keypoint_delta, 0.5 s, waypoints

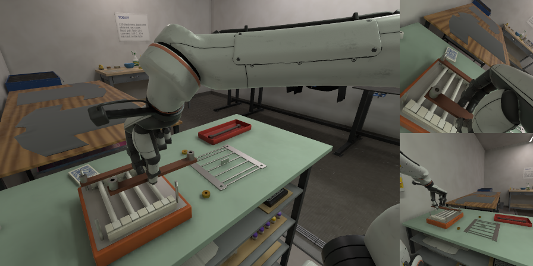R -128 288 402, -1 100 2, -57 -2 82, 19, tips 21 47 177, 34 87 178, 9 87 178, -14 60 80, -31 59 72. Base. Camera 468, -1 42 91, 100 2 0

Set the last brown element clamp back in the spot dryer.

R461532469490500510506500486t502518494i498491497m500491496r500500500l501500500 B500500500
